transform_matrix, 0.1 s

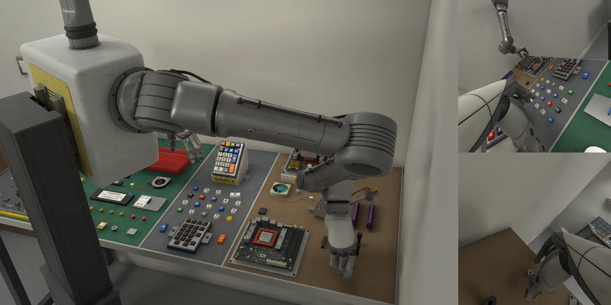R 417 -451 24, -2 -1 -100, -73 -68 2, 14, tips 16 30 122, 17 73 124, 6 47 80, -11 44 71. L 378 192 133, 0 0 -100, -14 99 0, 104, tips 9 10 133, 25 -112 135, 7 -113 135, -11 -113 131. Base. Camera -307 -903 880, 54 67 -51, 75 -66 -7
right matrix: 0.680 -0.733 -0.017 0.417 -0.734 -0.679 -0.013 -0.451 -0.002 0.021 -1.000 0.024; gripper: 0.014; thumb: 0.016 0.030 0.122; index: 0.017 0.073 0.124; middle: 0.006 0.047 0.080; ring: -0.011 0.044 0.071
left matrix: -0.990 -0.140 0.003 0.378 -0.140 0.990 -0.003 0.192 -0.002 -0.004 -1.000 0.133; gripper: 0.104; thumb: 0.009 0.010 0.133; index: 0.025 -0.112 0.135; middle: 0.007 -0.113 0.135; ring: -0.011 -0.113 0.131
base: 0.000 0.000 0.000

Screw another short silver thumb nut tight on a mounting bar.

right matrix: 0.680 -0.733 -0.017 0.416 -0.733 -0.680 -0.013 -0.450 -0.002 0.021 -1.000 0.019; index: 0.018 0.074 0.124; middle: 0.006 0.047 0.081; ring: -0.011 0.044 0.072
left matrix: -0.990 -0.140 0.002 0.379 -0.140 0.990 -0.003 0.192 -0.002 -0.003 -1.000 0.133
